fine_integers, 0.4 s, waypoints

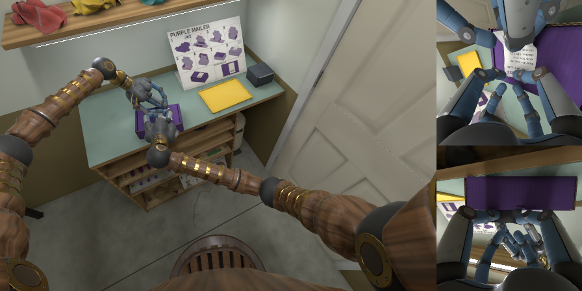R 708 175 967, 92 9 -38, 20 73 65, 50, tips 0 -42 179, 31 2 176, 1 27 174, -27 -1 174. L 807 177 952, 5 -57 -82, -77 50 -40, 26, tips 0 24 179, 22 0 179, 0 -22 179, -24 0 180. Base. Head -7 57. Camera 103 -7 1645, 54 -7 -84, -13 -99 0
70840,17507,96676,6743,18849,5740,4967,0,-4230,17887,3139,174,17557,53,2697,17430,-2749,-144,17394,80691,17723,95248,12116,-25387,8286,2635,0,2384,17916,2247,2,17900,-3,-2211,17874,-2439,11,17952,0,0,0,-1279,9983

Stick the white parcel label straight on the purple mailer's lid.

70800,17518,96915,6743,18853,5733,7114,0,-4584,17865,4489,19,17840,32,4482,17835,-4440,-38,17842,80710,17661,94489,12100,-25428,8373,3077,0,2791,18185,2251,2,17897,-4,-2273,17881,-3156,200,18230,-5,3,4,-1271,9983
